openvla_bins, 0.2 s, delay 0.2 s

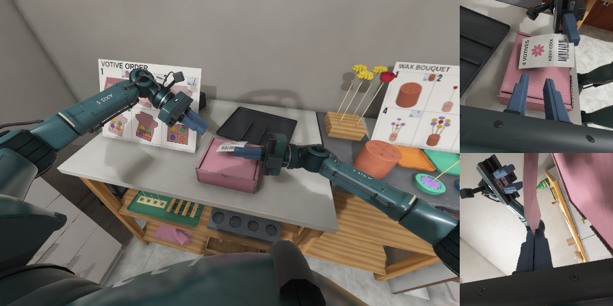R 23 -4 489, -100 -9 4, -6 87 50, 0. L -83 -78 547, 79 57 24, -26 66 -70, 22. Base. Head 16 44. Camera 478, 0 -72 -70

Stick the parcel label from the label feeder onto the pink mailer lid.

128 135 134 128 128 128 0 128 128 128 128 128 128 51 128 128 128 128 128
